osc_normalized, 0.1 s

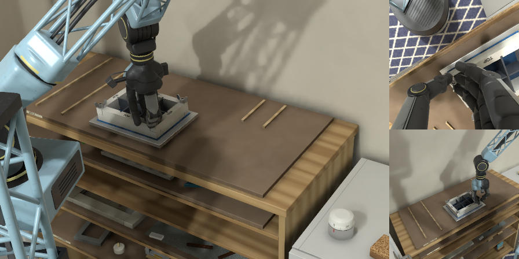R 550 -132 93, 2 1 -100, 81 59 3, 4, tips 0 -15 176, 30 10 179, 0 12 178, -30 11 179. Camera -851 -687 1010, 80 25 -54, 25 -97 -6

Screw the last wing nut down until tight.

[0.000, 0.000, 0.000, -0.001, 0.000, -0.036, 1.00, 0.000, 0.000, 0.000, 0.000, 0.000, 0.000, 0.000, -0.010, 0.000, 0.000, 0.017, 0.001]
